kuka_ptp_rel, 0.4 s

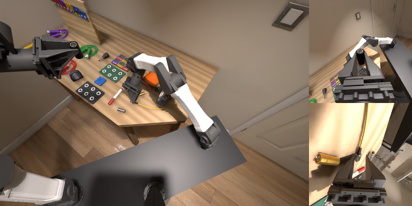R joints 21 63 53 72 46 -31, 426 -47 23, -35 61 -71, -62 41 67, 32. L joints 8 11 68 74 16 107, 378 78 459, -1 -97 -25, -98 5 -17, 22. Camera 16 -23 689, 46 -17 -87, -35 -94 0

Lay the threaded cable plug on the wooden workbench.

R: PTP_REL {A1 -2.09, A2 -6.66, A3 0.46, A4 3.38, A5 0.47, A6 5.45}
R: GRIP(42.7)
L: PTP_REL {A1 1.66, A2 1.93, A3 -0.88, A4 -1.26, A5 3.38, A6 -0.88}
L: GRIP(11.9)
